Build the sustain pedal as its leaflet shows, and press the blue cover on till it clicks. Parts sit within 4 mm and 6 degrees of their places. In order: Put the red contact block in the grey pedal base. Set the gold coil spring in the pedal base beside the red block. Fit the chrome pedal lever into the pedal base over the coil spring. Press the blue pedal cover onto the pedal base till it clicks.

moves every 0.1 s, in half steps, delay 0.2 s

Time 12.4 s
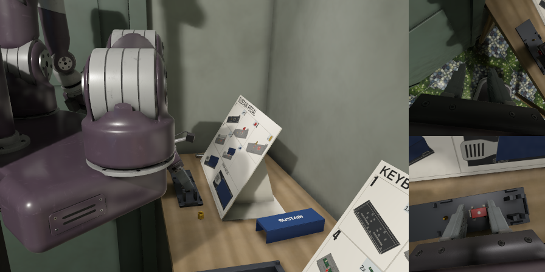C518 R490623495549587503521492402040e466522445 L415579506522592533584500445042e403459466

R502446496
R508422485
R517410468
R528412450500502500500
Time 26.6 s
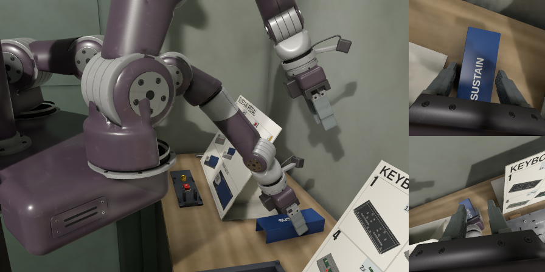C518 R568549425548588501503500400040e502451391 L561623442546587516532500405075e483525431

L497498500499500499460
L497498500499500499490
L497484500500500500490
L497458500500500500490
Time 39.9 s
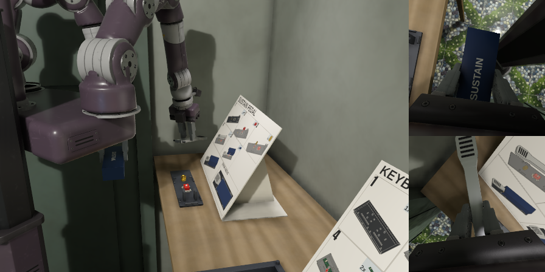C518 R488598537510596525594499466024e472478497 L434598481511587452402501479058e409481502

R496516443512464504500
R497514440514464503500
R497516437517466501500
R497518433521470499500
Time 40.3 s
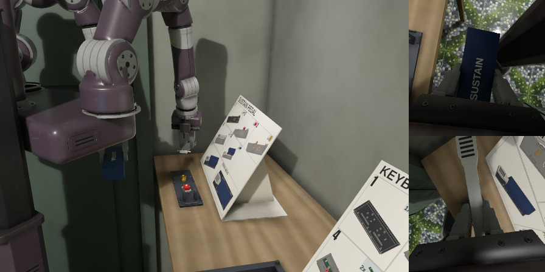C518 R487601527499595530599504491024e478481488 L434598481511587452402501479058e409481502

R497520426522476497500
R499522417521484496500
R499522422517492496500
R501518435508498497500
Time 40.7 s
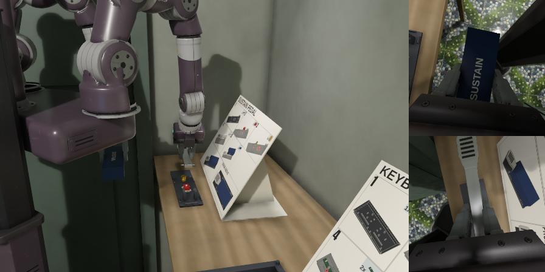C518 R487605513490590542599504516024e484487475 L434598481511587452402501479058e409481502

R500512457
R497504481
hold
hold
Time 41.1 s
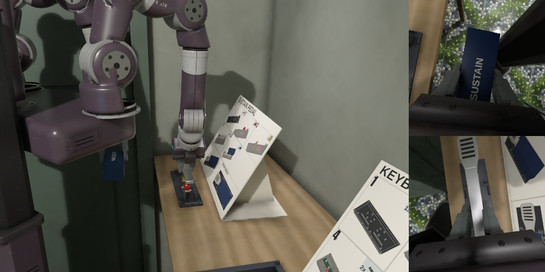C518 R488610496490586551598500521024e489492464 L434598481511587452402501479058e409481502

hold
hold
R501512497508500502500
R501524494511500502500
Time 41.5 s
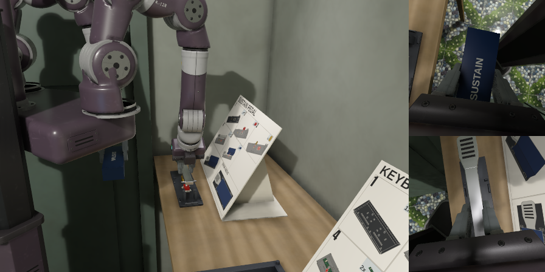C518 R488610496490586550598500521024e489492463 L434598481511587452402501479058e409481502

R501524494508500502500
R502516499
R501508502
R501502502
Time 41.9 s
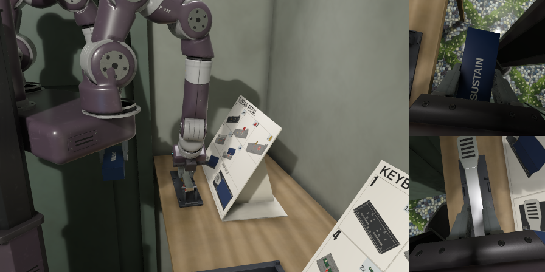C518 R488614495488583554598500521024e492498462 L434598481511587452402501479058e409481502

R496500498
R491500497
R494508499
R498514501500500500500
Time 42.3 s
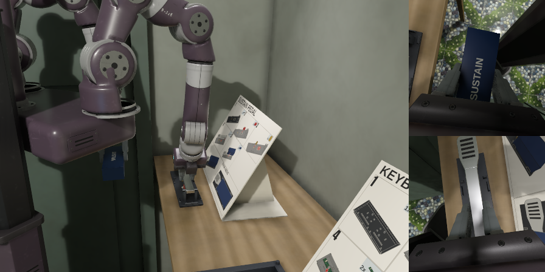C518 R489616495488583555598500521024e493499462 L434598481511587452402501479058e409481502

R500514500497500499500
R498512501494500499500
R498510501
R498506501496500498500
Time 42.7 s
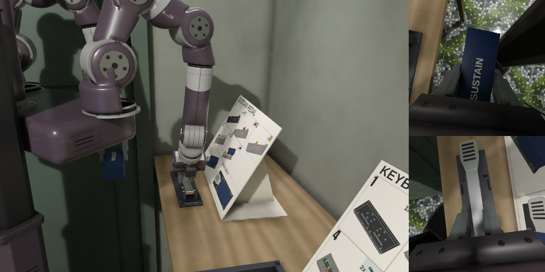C518 R488618495488583554598500521025e493501462 L434598481511587452402501479058e409481502

R498506501497500499500
hold
hold
R498506501497500499513
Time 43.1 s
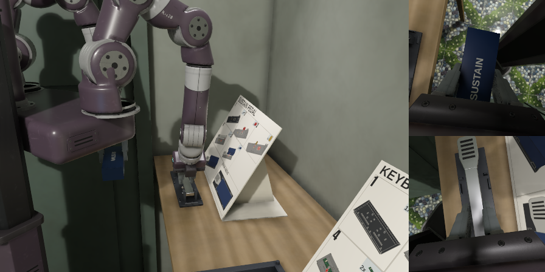C518 R488619495489584552598500521024e492501463 L434598481511587452402501479058e409481502

hold
hold
hold
R497494499
R498472497
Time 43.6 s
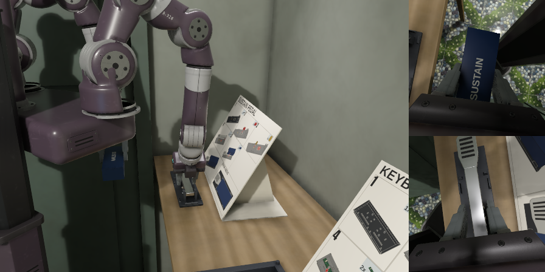C518 R488620496489585552598500521037e492502464 L434598481511587452402501479058e409481502

R502448492500502500512 L502498499
R514430477500508500500 L519500500
R528424458500514500514 L542504499
R541430442498522501500 L568504498
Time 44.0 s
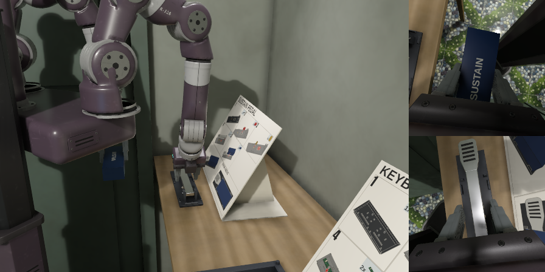C518 R489616495489585551598500521049e491496462 L434598481511587452402501480058e409481502

R550442429498530501513 L585506499
R553452425498534501500 L593506499
R554456422498534501514 L594506501
R553458420497534502500 L594506501
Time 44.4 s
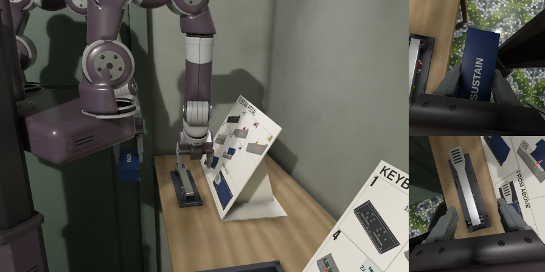C518 R496601485496585552600500508075e491482450 L445599481510587452402500480058e418485502

R555458419497534502504 L594510501499498498500
R555458419496534501500 L589518501
R555458419497534499500 L579526501
R553458420498532501500 L550532501
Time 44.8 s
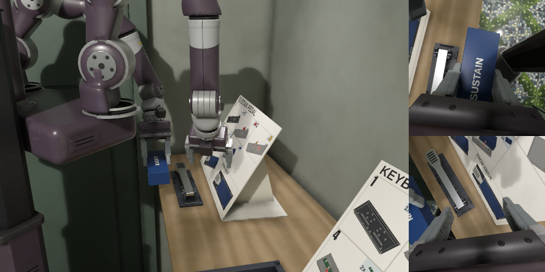C518 R509591466510586550598501480094e491473437 L468602481509587452402499480058e429492501

R551460424497532502500 L522532500
R539466436497526502500 L506520501502498499500
R527476454498518501500
R514486474499510498500
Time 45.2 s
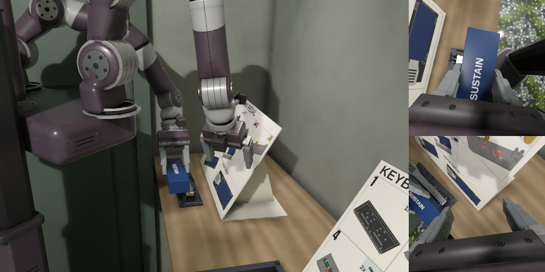C518 R521582449521587545590501457094e489465427 L480608481510587452402500479058e435502501

R505494492499504498500
hold
hold
hold
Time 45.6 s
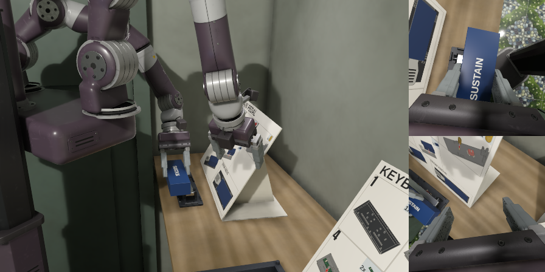C518 R525579442525587543586501449094e489463424 L480609481510588453402500479058e436502501

hold
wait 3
L511500517
L525502531499502498500
R497500502 L532508539
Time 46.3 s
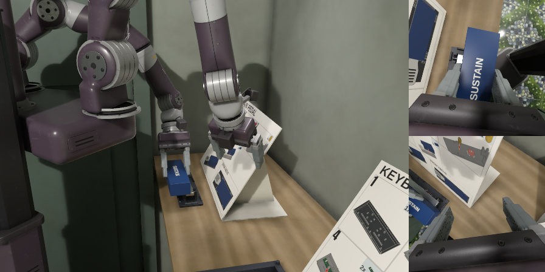C518 R525579443525587542586501449094e489463425 L481609482510588453402500479058e436502501

L530514535
L519524521
L504530507
L497530499
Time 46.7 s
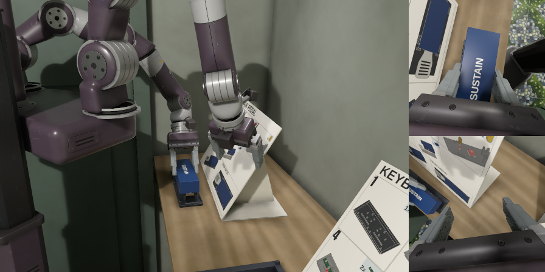C518 R525579443525587542586501449094e489463425 L487612489510587452402500480058e438508506

L497528499
L497524499
L497516499
L497508499
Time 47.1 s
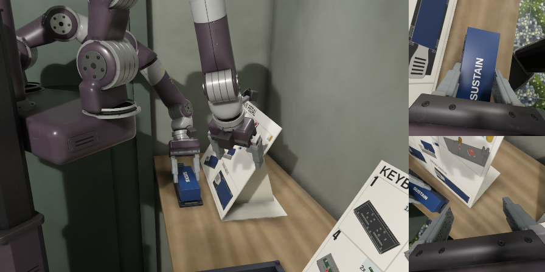C518 R525579443525587542586501449094e489463425 L488619489510587452402500480058e439515506

hold
L497502499
hold
hold
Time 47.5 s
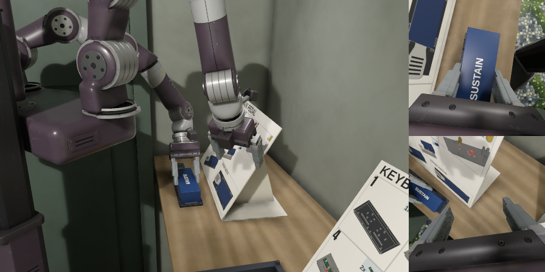C518 R525579443525587542586501449094e489463425 L488620489509587452402499480058e440517506

L499506498
L498510497
L497516495
L498522494
L498524494
L497526492
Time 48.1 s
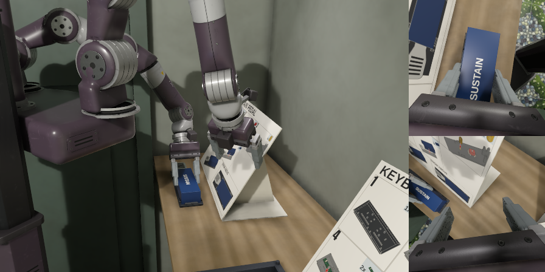C518 R525579443525587542586500449094e489463425 L488621489510587452402500480058e440517506

hold
hold
L498514497
L497502499
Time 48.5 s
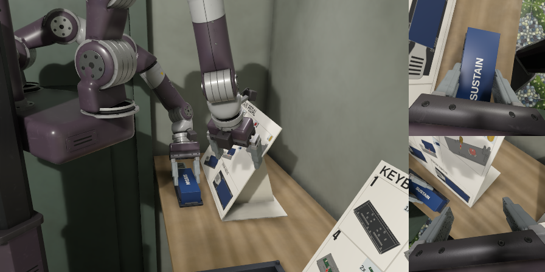C518 R524579443525587543586500449094e489464425 L488621489510587452402500480058e440518506

L497492499
L497484499
L497482499
R494496499
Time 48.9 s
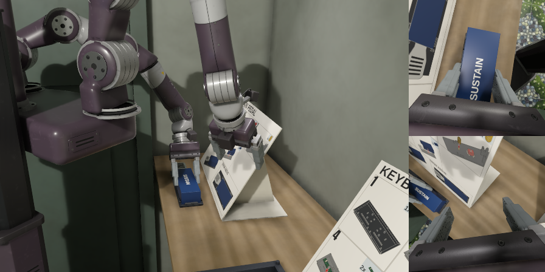C518 R525579443524587542586501449094e489464425 L488621489510587452402500479058e440517506

hold
hold
L498500501
L498506501
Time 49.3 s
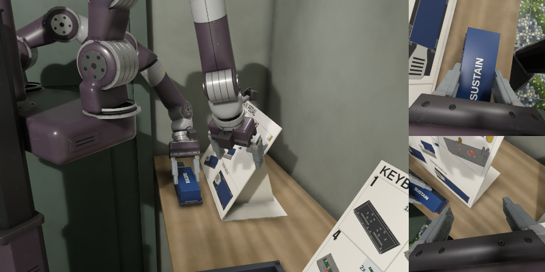C518 R525579443525587542586501449094e488463425 L488619489510587452402500480058e439516506

hold
L497498502500500500515
hold
L496498501
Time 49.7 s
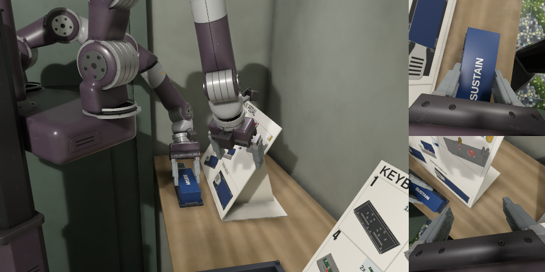C518 R525579443525587542586501449094e488463425 L488621489510587452402500479058e440517506

hold
L496496498
L496476498
L493452500502500499510
L481430500
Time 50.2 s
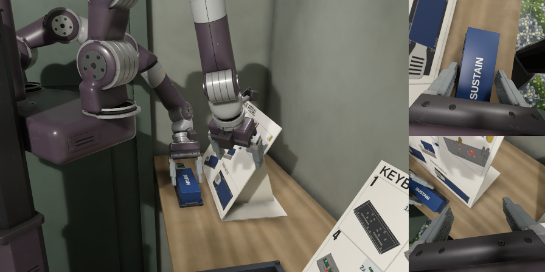C518 R525579443525587542586501449094e489463425 L488620489510587452402500479073e440516507

L466418499500502500520
L448418498
L438428497
L444446498
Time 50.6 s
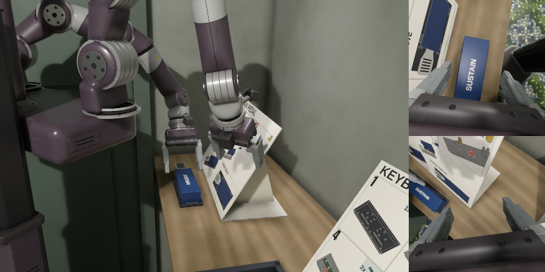C518 R525579443524587542586501449094e489463425 L484607489511587452402501480094e436503506

L458464498
L477482498499500503500
L490494499
hold
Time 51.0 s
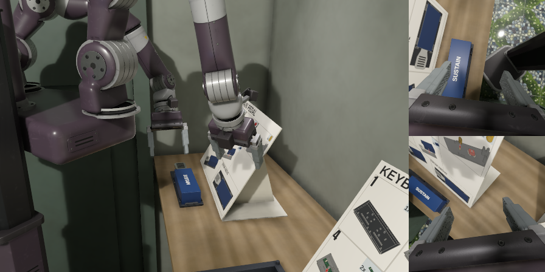C518 R525579443525587542586501449094e489463425 L474595489511587452402501480094e428489506

hold
hold
hold
hold
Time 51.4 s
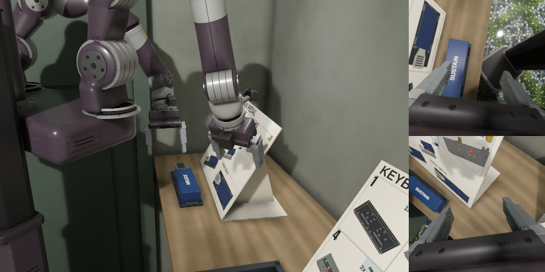C518 R525579443525587542586501449094e489463425 L473594489510587452402500480094e428488506

hold
hold
hold
hold
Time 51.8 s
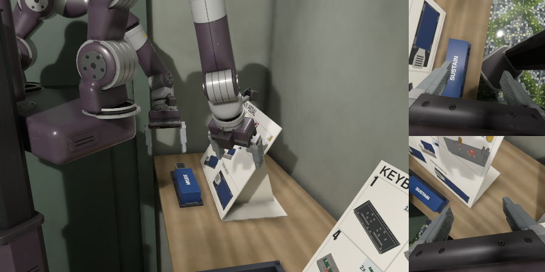C518 R525579443525587542586501449094e489463425 L473594489510587452402500480094e428488506

hold
hold
hold
hold
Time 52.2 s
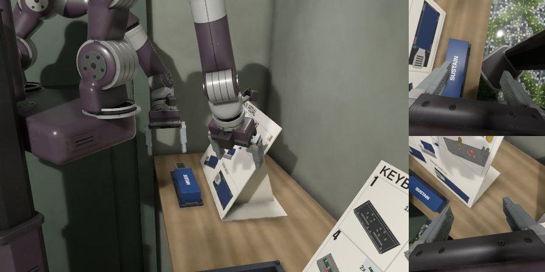C518 R525579443525587542586501449094e489463425 L473594489510587452402500480094e428488506

done
